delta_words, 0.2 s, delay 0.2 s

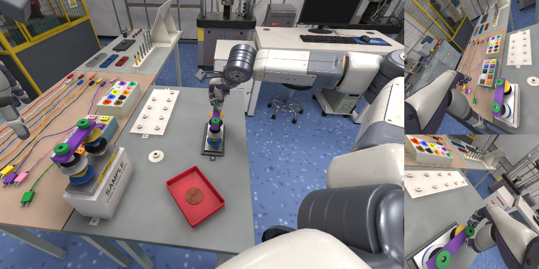R 53 399 557, 1 100 0, -31 0 95, 30, tips 15 24 125, 23 69 125, 6 70 126, -10 40 66, -21 39 60. L -327 210 267, 0 100 0, 58 0 -81, 96, tips 15 12 123, 21 -106 124, 4 -106 125, -13 -107 122, -28 -104 102. Base. Head -36 45. Camera 538, 0 70 71, 100 0 0

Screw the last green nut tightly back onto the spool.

R right 1 down 1 away 2 ccw 16 open 1t500500500i500500500m500499500r500500500l500500500 L right 0 B500500500
